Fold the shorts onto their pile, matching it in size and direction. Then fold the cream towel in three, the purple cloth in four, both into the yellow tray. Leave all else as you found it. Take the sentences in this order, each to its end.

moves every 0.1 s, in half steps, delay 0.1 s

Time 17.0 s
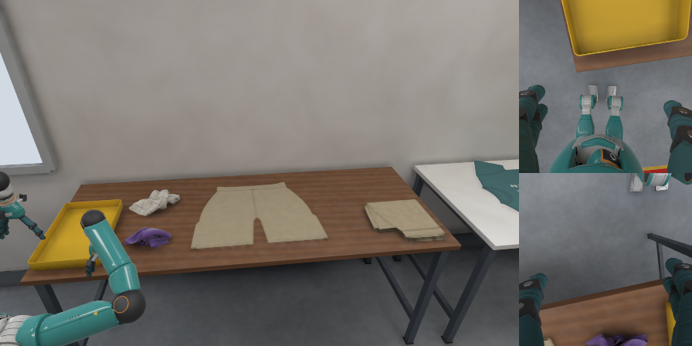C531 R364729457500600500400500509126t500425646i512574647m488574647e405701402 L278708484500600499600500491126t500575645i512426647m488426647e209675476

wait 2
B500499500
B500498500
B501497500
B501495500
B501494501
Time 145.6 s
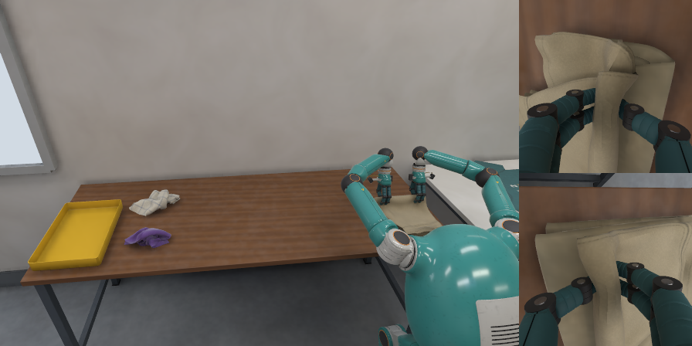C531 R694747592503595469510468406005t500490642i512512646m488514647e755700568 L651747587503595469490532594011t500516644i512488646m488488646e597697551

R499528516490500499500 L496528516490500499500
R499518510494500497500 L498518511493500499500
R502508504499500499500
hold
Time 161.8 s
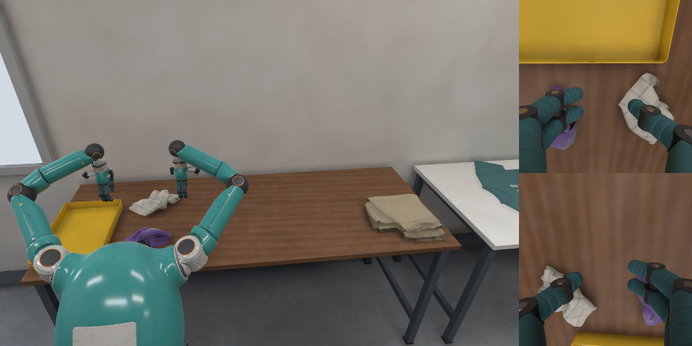C531 R410717568499599513507513401050t500466645i512533647m488533647e475685531 L328717562499599514493486599049t500534645i512467646m488468646e272681511

B526506501
B529506501
B520504500
hold
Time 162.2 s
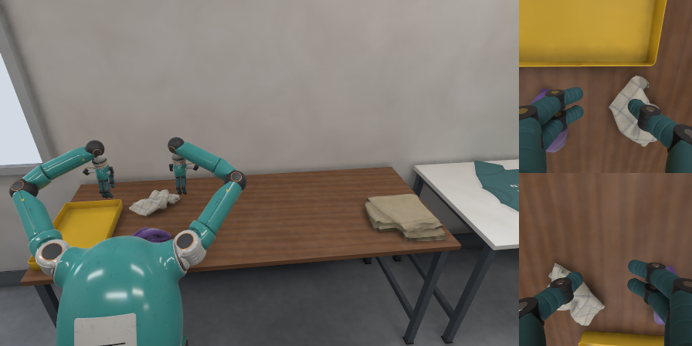C531 R407717578499599513507513401050t500466645i512533647m488533647e472685540 L325717571499599513492487599049t500534645i512467646m488468646e269681519

hold
hold
hold
hold
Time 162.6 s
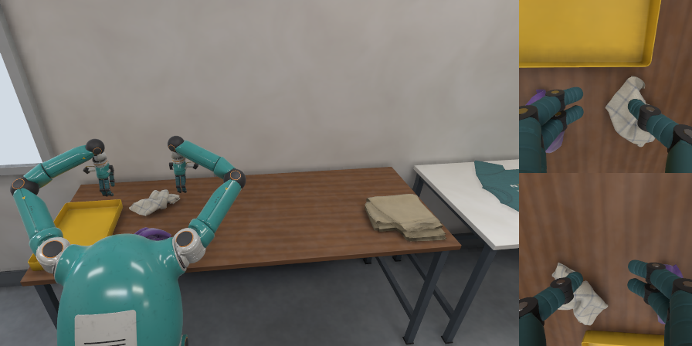C531 R407716578499599514507514401050t500466645i512533647m488533647e472685542 L325716572499599514493486599049t500534645i512467646m488468646e269681521

hold
hold
hold
hold
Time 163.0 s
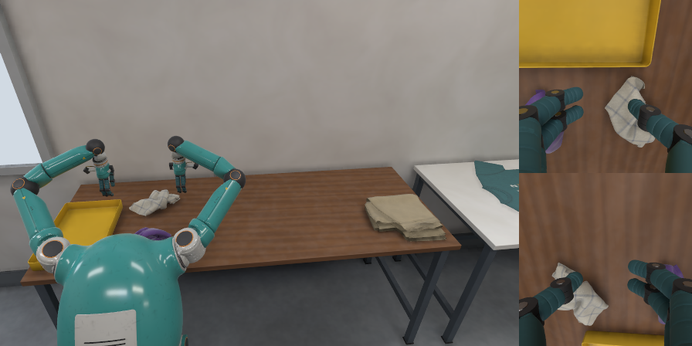C531 R407717579499599513507513401050t500466645i512533647m488533647e472685542 L325717572499599514493486599049t500534645i512467646m488468646e269681521

R496518529 L502514521
R491538557 L503528541
R489546571500498500500 L504536552500498500500
R489544571 L502536554
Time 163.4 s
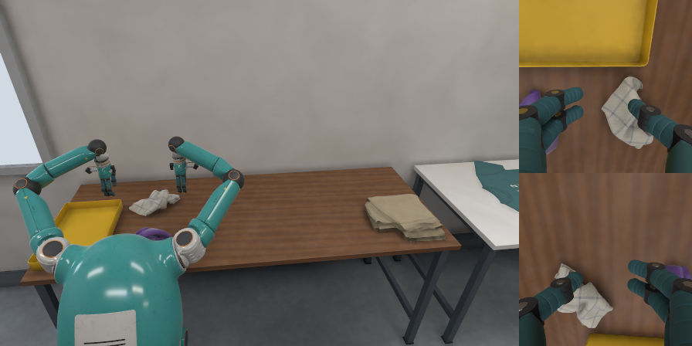C531 R406720585499599513507513401050t500466645i512533647m488533647e470687544 L325720576499599513493487599049t500534645i512467646m488468646e270683523

R487542567 L504534549
R489544566501498499500e468518520 L504532549500498500500
R489544568e464514519 L504534549
R489544568503498500500 L504534549501498501500
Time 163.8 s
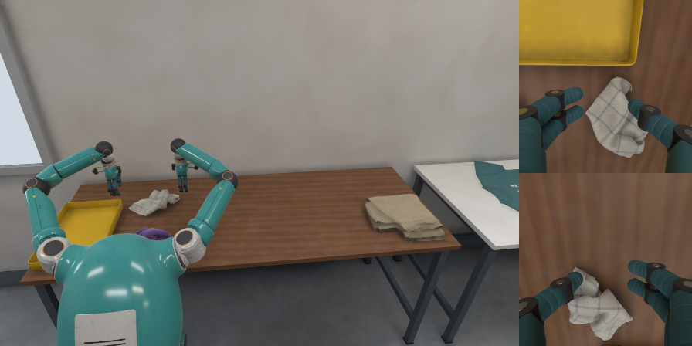C531 R403730600499599513509513401050t500466645i512533647m488533647e462692549 L326727588499599513491487599049t500534645i512467646m488468646e275687529

R489544568 L504534549
R490540561 L503530547
R495526538 L503520530
hold
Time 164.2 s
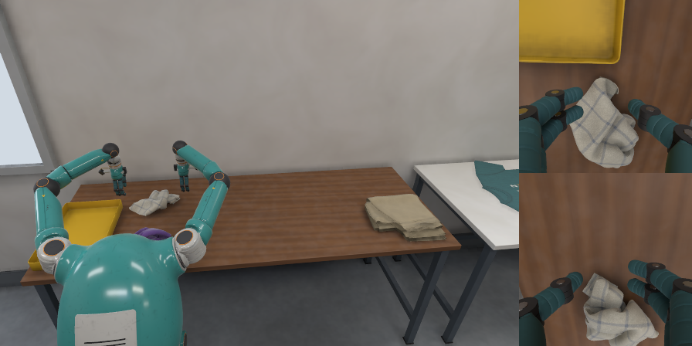C531 R401739614499599513510513401050t500466645i512533647m488533647e453697554 L327735599498599513490487599049t500534645i512467646m488468646e281691534

hold
hold
R517490491503506500500 L501510514499490499500t500497500i500504500m500504500
R535478483506512500500 L503520530494482497500t500496500m500505500
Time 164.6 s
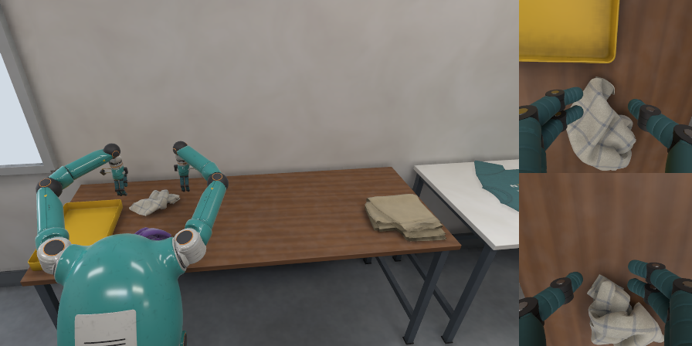C531 R401740616499599514510514401050t500466645i512533647m488533647e452697554 L327735600498599514490486599049t500534645i512467646m488468646e282691535

R544474478507514501500 L506524532491478498500i500505500m500505500
R543476477507514501500 L506522529493478496500t500496500i500504500m500504500
R542478478506514500500 L504522525494478497500t500498500i500501500m500502500
R543476477506514500500 L502524524493478499500t500490498i500507498m500508498
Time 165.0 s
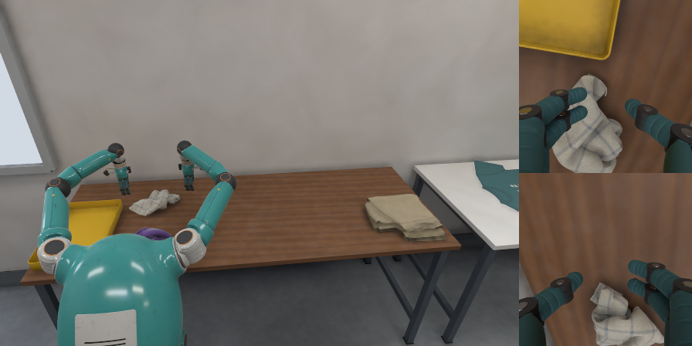C531 R409736612500598519500519402050t500466645i512533647m488533647e462695550 L328740606499600508475492597040t500530645i512472646m488473646e289694539

R543478477506514500500e543484474 L504524520493480499500t500498500i500502500m500502500
R544480478506514500500 L502524515494480497500t500492498i500507499m500507499
R543482477506514500500 L500524511494480497500t500503501i500498501m500497501
R543482477506516500500 L502524507494482497500
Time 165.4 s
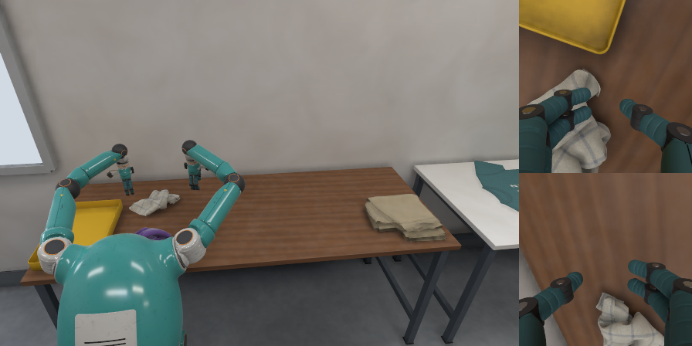C531 R419731607503597524490524403050t500466645i512533647m488533647e472692545 L329745610499600503460497592030t500524644i512477646m488478646e296697542

R544484478506518500500 L500524503496488499500
R546484477507520498500 L499524501499494499500t500502501
R544486475506520497500 L500524500499496499500
R544486475506522497500 L500524500497496497500
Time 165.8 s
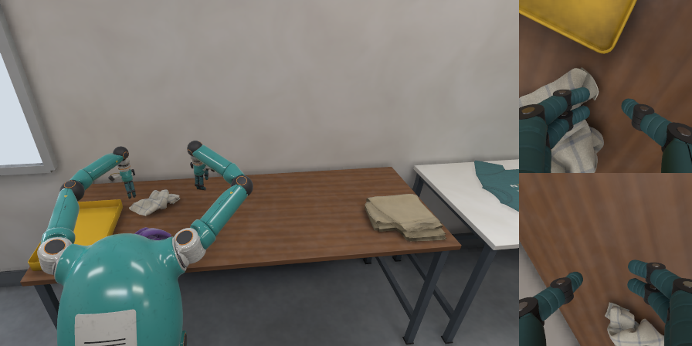C531 R430727601507595529475530408050t500466645i512533647m488533647e482691537 L329751611501600499451501587035t500527645i512475646m488475646e298701543

R546486477507522498500 L501526501497496497500
R542488478507520498500 L500524500499496499500
R525494488503512500500 L500514500
hold
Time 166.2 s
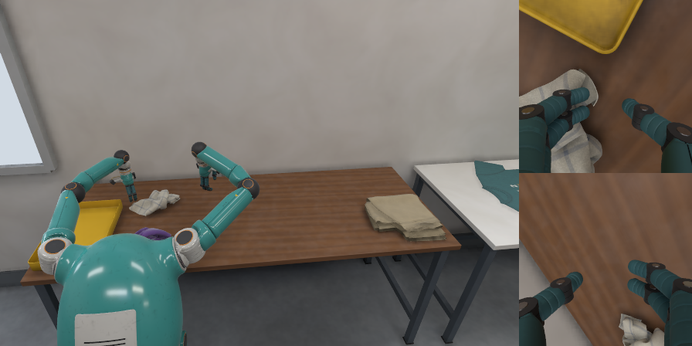C531 R438724597513594532463534413050t500466645i512533647m488533647e487691533 L329756611502600498449503586036t500527646i512474646m488475646e298703544

R500500500
R500500500
hold
L501504499
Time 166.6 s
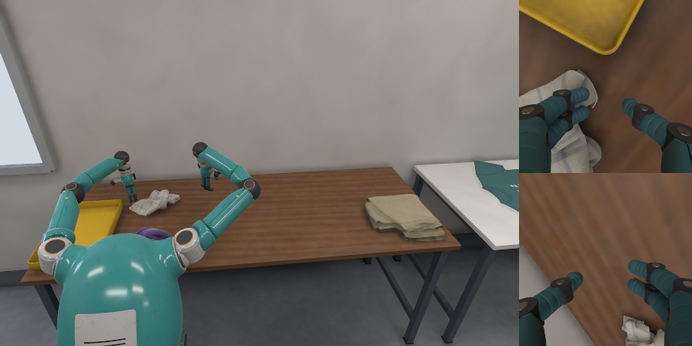C531 R439724596513594531462534414050t500466645i512533647m488533647e487691532 L329757611502600498449503586036t500527646i512474646m488475646e298703544

L501508499
L501512499
L501512499
L500512497497500500500
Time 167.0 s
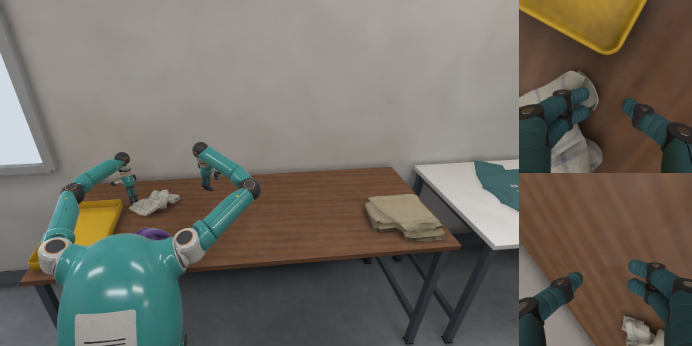C531 R439724596513594531462534414050t500466645i512533647m488533647e487691532 L329758611502600498449503586036t500527646i512474646m488475646e298704544

L500510497
L501510499
L501510499
L501512499
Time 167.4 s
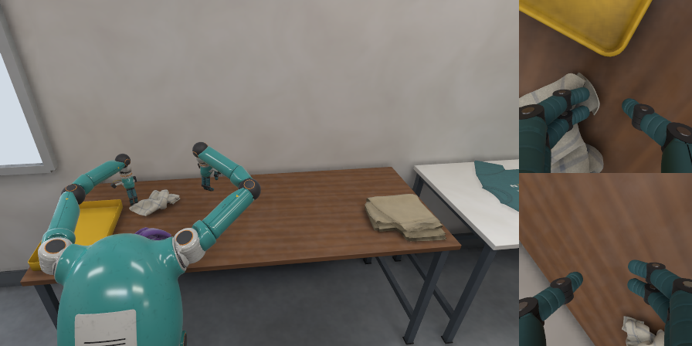C531 R439724596513594531462534414050t500466645i512533647m488533647e487691532 L329761610502600496449504586036t500527646i512474646m488475646e298705544

L501508499
L500504500
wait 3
L501502499
L501504499
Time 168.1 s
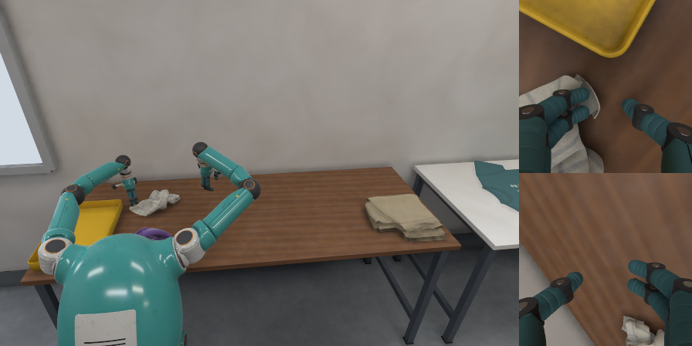C531 R439724596513594531462534414050t500466645i512533647m488533647e487691532 L329762610502600496449504586036t500527646i512474646m488475646e297706544

L500504500
L499504501
L500506500
L500506500
